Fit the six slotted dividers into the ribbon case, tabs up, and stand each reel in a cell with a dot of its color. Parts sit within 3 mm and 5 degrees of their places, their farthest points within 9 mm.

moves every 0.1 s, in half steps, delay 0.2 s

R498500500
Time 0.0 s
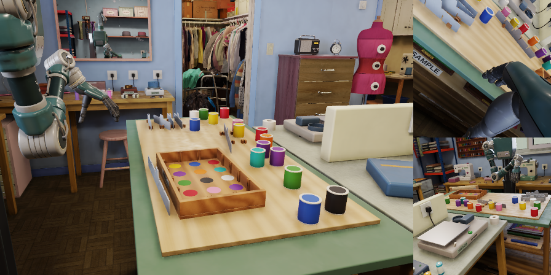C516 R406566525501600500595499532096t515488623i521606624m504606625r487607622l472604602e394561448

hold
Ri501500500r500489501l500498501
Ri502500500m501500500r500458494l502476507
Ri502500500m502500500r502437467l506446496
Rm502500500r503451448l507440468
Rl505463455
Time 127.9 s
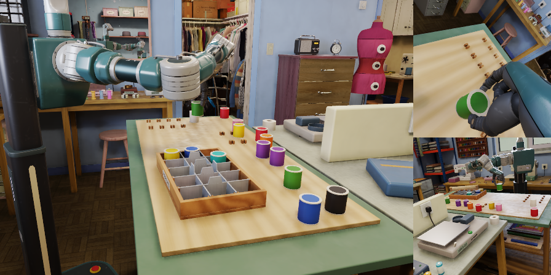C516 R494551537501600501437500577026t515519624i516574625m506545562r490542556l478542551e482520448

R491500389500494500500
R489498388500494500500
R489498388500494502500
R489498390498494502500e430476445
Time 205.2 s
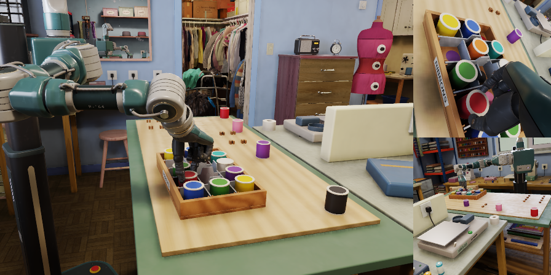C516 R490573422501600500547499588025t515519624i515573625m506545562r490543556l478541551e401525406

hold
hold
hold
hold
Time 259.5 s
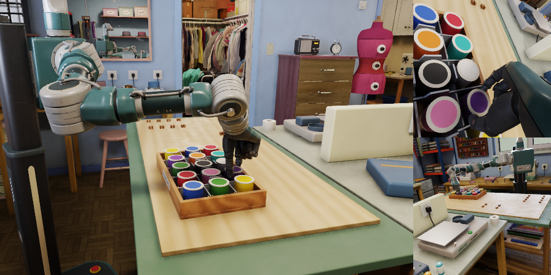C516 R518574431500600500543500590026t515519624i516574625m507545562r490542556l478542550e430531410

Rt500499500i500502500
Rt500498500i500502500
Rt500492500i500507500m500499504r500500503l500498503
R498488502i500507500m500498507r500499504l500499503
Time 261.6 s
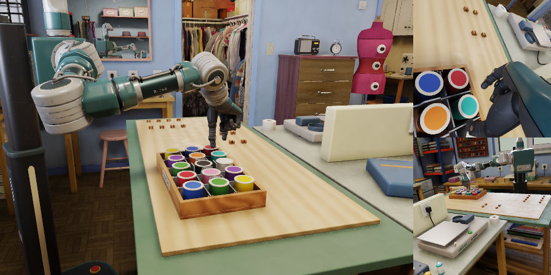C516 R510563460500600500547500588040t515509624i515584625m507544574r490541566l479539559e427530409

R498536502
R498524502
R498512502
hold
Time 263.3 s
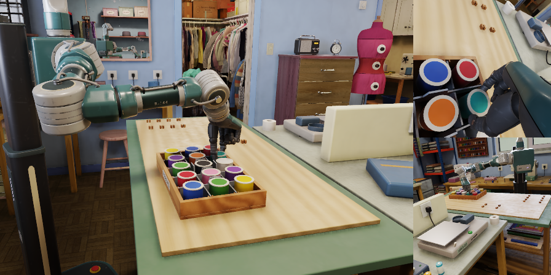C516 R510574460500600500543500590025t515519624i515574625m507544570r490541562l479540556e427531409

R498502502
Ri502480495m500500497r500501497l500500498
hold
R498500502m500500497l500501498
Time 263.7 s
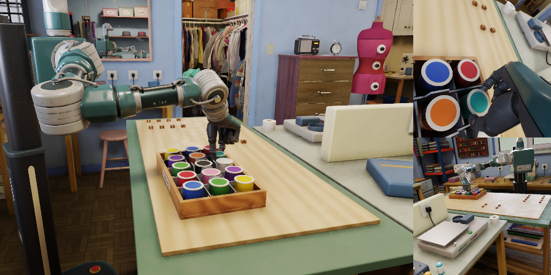C516 R510574460500600500543500590025t515519624i515574625m507544566r490541559l479541554e426531409

hold
Rt501515497i502485497m500501499r500501499
Rt500505499i500495499m500500501r500501500l500499500
R498498500t500499500i500501500r500500501l500499501
Rt500499500i500501500r500499501
R500498502t500498500i500501500
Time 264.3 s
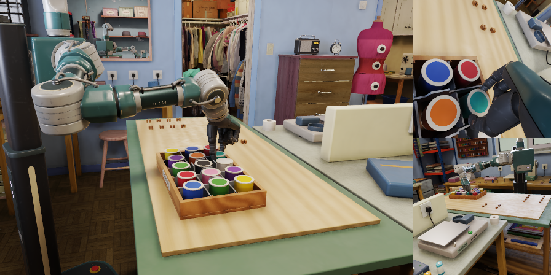C516 R510574460500600500543500590027t515518624i515575625m507544564r490542557l478541552e426531409

Rt500498500i500502500
Rt500495500i500506500m500500502r500500501l501500501
Rt500493500i500508500m500499505r500498503l500500503
R498486502500502500500m500500506r500499506l500499503
R495460503t500497500m500500506l500500503e502502500
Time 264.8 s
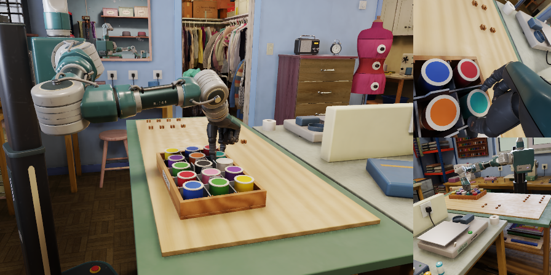C516 R510573460500600500543500590032t515515624i515578625m507544565r491541558l478541553e426531409

R482442511500506500500m499500505l500500503
R453440526500512500500r500500502l500500502
R428454538500516500500r499500502l501499503
R421478543500514500500m500500501e443508492
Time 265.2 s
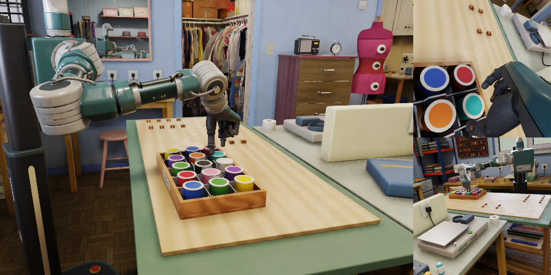C516 R509567460500600500545500589040t515509624i515584625m506543572r491540564l478540557e425531409

R435500537500512500500r500500501e454514498
R457514527500508500500
R477516516
R490510508500502502500
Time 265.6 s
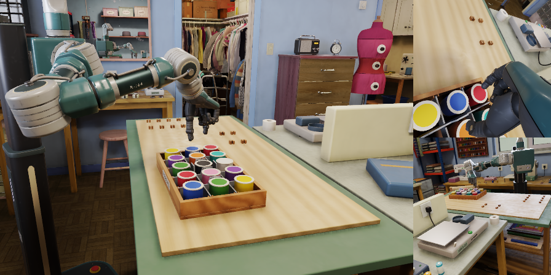C516 R494561468500600500554500584040t515509624i515584625m506543574r490540566l479539559e415532407

hold
R500498502500500500500
hold
R498508502500502500500
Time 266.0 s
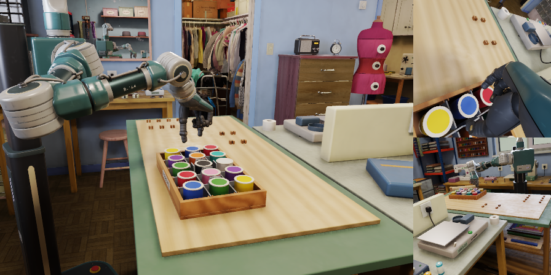C516 R491563470500600500556500583040t515509624i515584625m506543574r490540566l479539559e412532407

R498528502500504500500
R497540504500506500500
R499540504
R500532502
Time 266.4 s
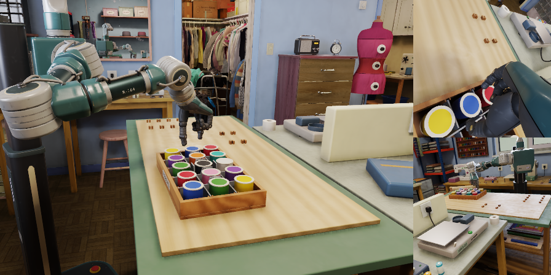C516 R491567470500600500557500582040t515509624i515584625m506543574r490540566l479539559e411532407

R500522500e496510501
R500510502
hold
hold
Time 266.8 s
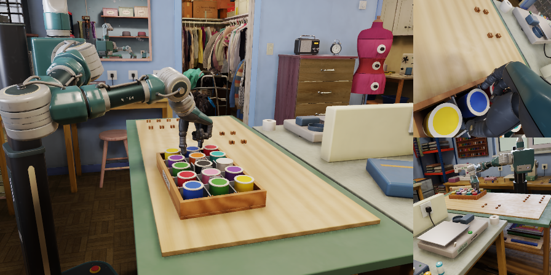C516 R491573470500600500558500581040t515509624i515584625m506543574r490540566l479539559e410533407

hold
R498500502t500505500i500495500
R500502502t500511500i500489500
R500502502t500511500i500489500
Rt500503500i501497500
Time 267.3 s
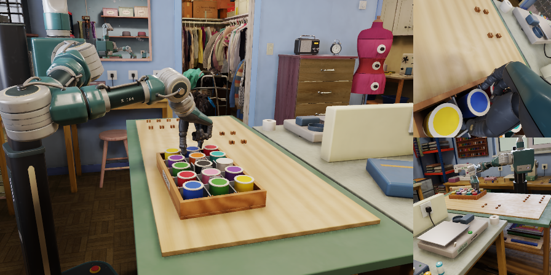C516 R491573470500600500558500581036t515512624i515581625m506543574r490540566l479539559e410534408

Rt500507499i501493499m500500498r500501498l500500498
Rt501514497i502485497m500500497r500500497
Rt502518496i502482496m500500497l501500497
Rt502520496i502479495m500500497r500500497
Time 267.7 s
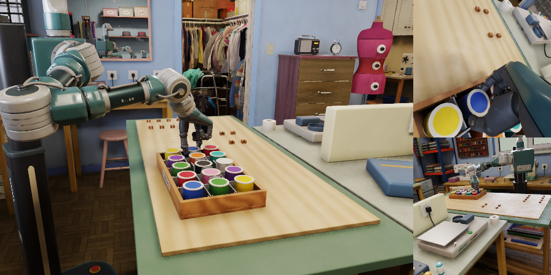C516 R491573470500600500558500581026t515518624i515575625m506543573r490540565l479539558e410534408

R498498502m500500497r500500497l501501498
R498496500m500500497r500500497l500500498
R498498500m500500497r500500497l500500498
R498502502
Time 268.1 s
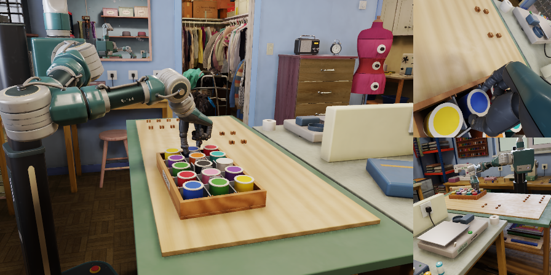C516 R491573470500600500558500581025t515519624i515574625m506543569r491540561l479540555e410534408

Rm500500497r500501497l500501498
hold
R500500502m500500497l500501498
Rm500501498r499501499
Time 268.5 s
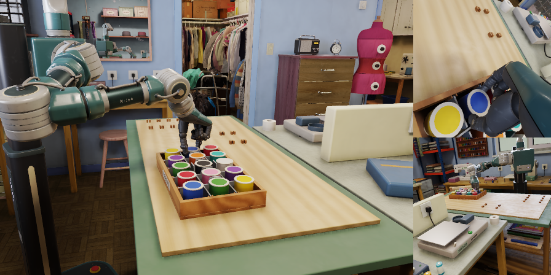C516 R491573470500600500558500581025t515519624i515574625m506543566r491540558l479540553e409534408

hold
hold
Rm500501499r500502499l500501499
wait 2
Rt501510498i501490498
R502498502t499500500i500499500r500499500l500499501
Rt500499500i500501500m500499501
Rt500499500i500502500
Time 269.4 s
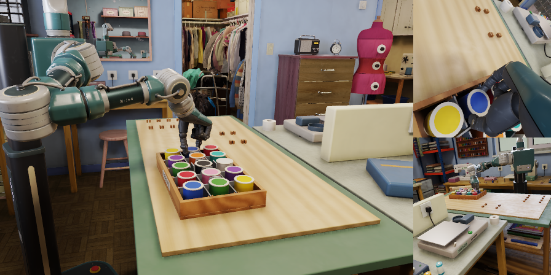C516 R491573470500600500558500581026t515519624i515574625m506545562r490543556l478542551e409534408

Rt500499500i500502500
Rt500498500i500502500
Rt500492500i500507500m500500504r500500503l501499502
R498488502m500500506r500499503l501499503
R498466502m500499507r500498507
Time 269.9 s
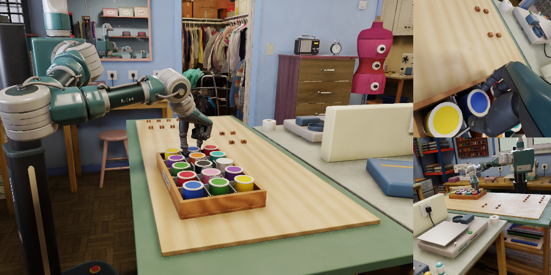C516 R491573470500600500558500581030t515516624i515577625m506544563r490542556l478541552e410533408

R500440502m500500506r500499505l500499505
R502418500m500500505e520492499
R505404495r500500502l500500504e525492498
R509398485r500500502e533488500
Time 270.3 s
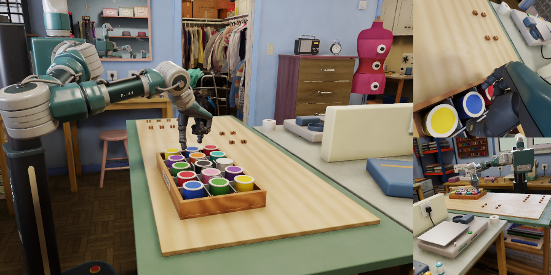C516 R491567469500600500558500581039t515509624i515584625m506543571r490540563l479540555e410532407

R513404472r500500502l501500501e535486500
R521412459
R528428444
R535446429
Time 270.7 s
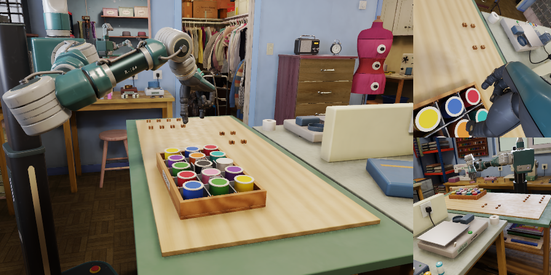C516 R493546466500600500559500581040t515509624i515584625m506544574r490540565l478539559e416530407

R539464417
R542482412e524498504
R542494410
R544500410
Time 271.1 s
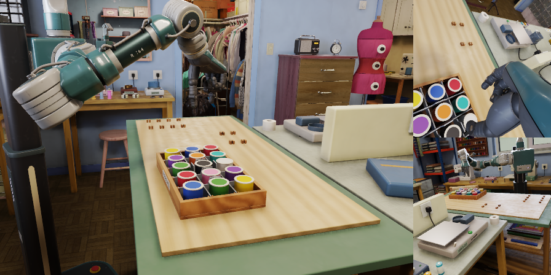C516 R500534451500600501558500581040t515509624i515584625m506544574r490540566l479539559e422526407

R541500414
R536500423
R529498438
R520498457
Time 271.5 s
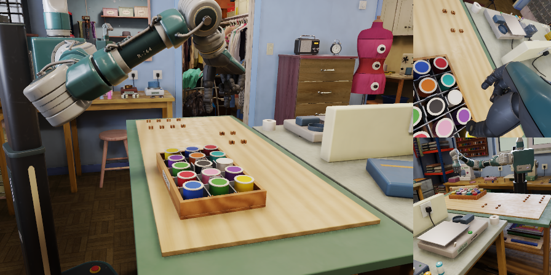C516 R508534432500600501558500581040t515509624i515584625m506544574r490540566l479539559e427525408

R512498476
hold
R500500500
hold
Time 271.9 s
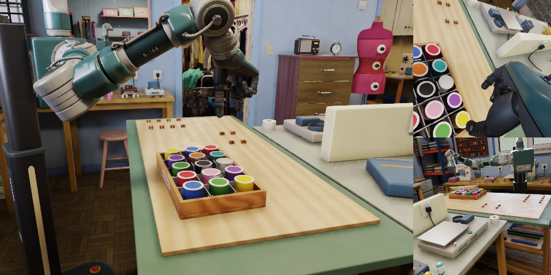C516 R513534422500600501559500581040t515509624i515584625m506544574r490540566l479539559e431522409

hold
hold
hold
hold
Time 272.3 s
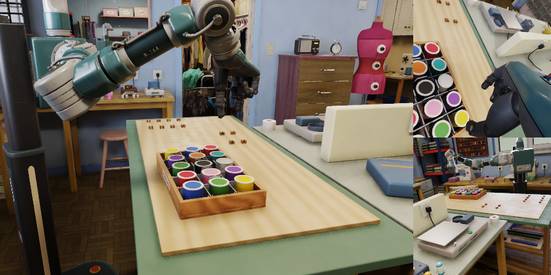C516 R513534421500600500559500581040t515509624i515584625m506544574r490540566l479539559e431522409

hold
hold
hold
hold
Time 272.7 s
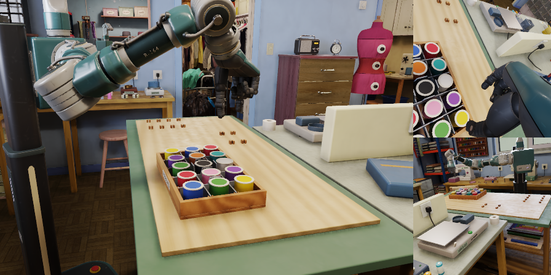C516 R513534421500600500559500581040t515509624i515584625m506544574r490540566l479539559e431522409

done
